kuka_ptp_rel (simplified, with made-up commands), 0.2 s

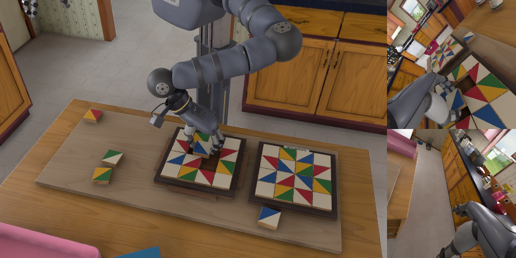R joints 101 49 -79 124 72 -92 73, 485 -157 263, 0 0 -100, 100 0 0, 96, tips 15 -12 123, 21 106 124, 4 106 125, -13 107 122, -28 104 102. L joints 82 72 -96 103 73 -113 152, 397 475 57, -9 -6 -99, 55 -84 0, 40, tips 15 -19 124, 24 -74 125, 7 -74 125, -10 -43 56, -22 -42 51. Torso joints 757. Base. Camera 873 974 754, -49 -55 -68, -75 67 0

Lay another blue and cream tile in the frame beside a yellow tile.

R: PTP_REL {A1 -0.06, A2 -0.05, A3 -0.04, A4 -0.16, A5 -0.05, A6 0.07, A7 -0.09}
L: PTP_REL {A1 -0.99, A2 0.61, A3 -0.38, A4 2.68, A5 -2.81, A6 1.56, A7 3.75}
L: GRIP(25.7)
L: SET_thumb({thumb_x 0.0, thumb_y 1.6, thumb_z 1.1})
